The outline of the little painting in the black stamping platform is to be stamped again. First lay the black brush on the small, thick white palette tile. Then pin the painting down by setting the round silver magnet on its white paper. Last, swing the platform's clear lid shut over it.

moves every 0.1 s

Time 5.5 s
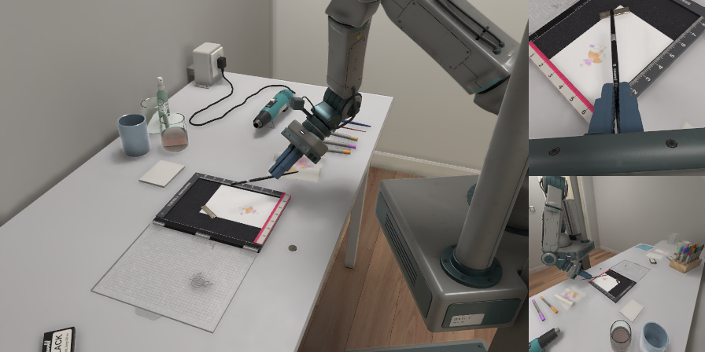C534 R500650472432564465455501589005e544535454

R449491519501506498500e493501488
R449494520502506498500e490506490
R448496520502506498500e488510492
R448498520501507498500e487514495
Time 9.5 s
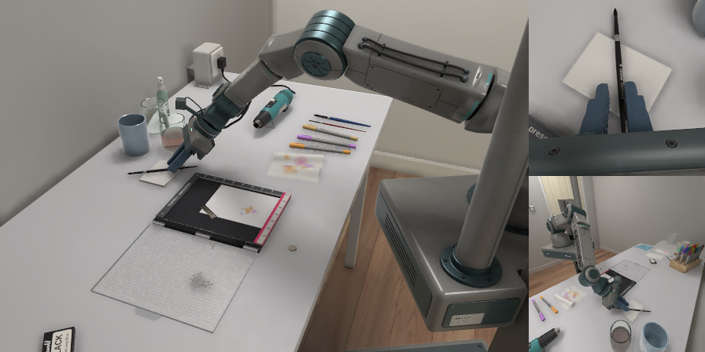C534 R438661496432572485479500598016e527568452

R513482488500498500505
R521479479500496500500
R529481471500495500505
R535484466499494501500e511461484
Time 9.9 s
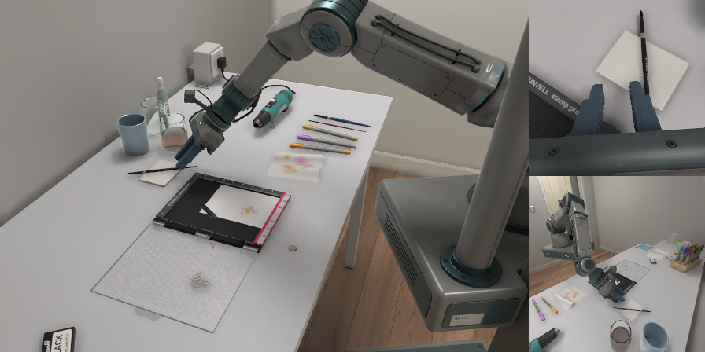C534 R447653487433572482474500597026e530553447

R539488463499494501504e512464484
R540492461499493501500e513467486
R541494461499493500503e513471487
R541496461499493500500e512475488
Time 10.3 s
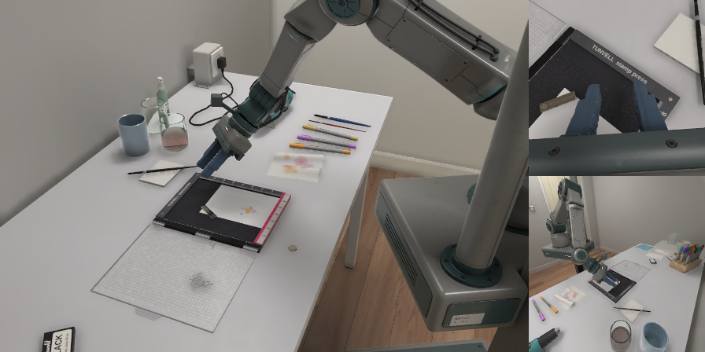C534 R464649471434571476466500594033e535539441

R541498460499493501500e512478489
R541499460499493501500e511481490
R541501460499493501500e510484490
R541502460500493501500e508487490
